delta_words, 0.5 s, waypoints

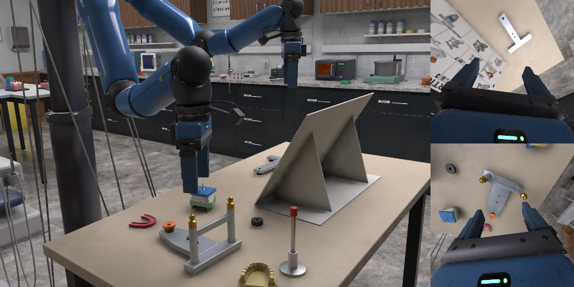R -47 270 757, 0 100 0, -21 -1 -98, 82. L 232 138 1262, 0 100 0, 6 0 100, 94. Base. Camera 439, -1 25 97, 100 4 0

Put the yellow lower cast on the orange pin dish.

R right 0 L right 0 B561435499
